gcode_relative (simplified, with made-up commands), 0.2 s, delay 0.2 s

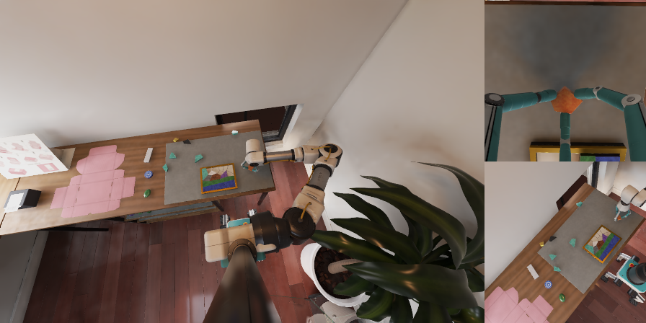R 438 -144 914, 0 0 -100, -87 50 0, 30, tips 0 -21 198, 19 11 199, -19 11 199. Base. Camera 36 -20 1970, 40 -6 -92, -17 -99 0

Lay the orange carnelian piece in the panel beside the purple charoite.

G91 G1 X1.9 Y41.8 Z-0.2 A-0.1 B0.1 C-18.2 S15.3
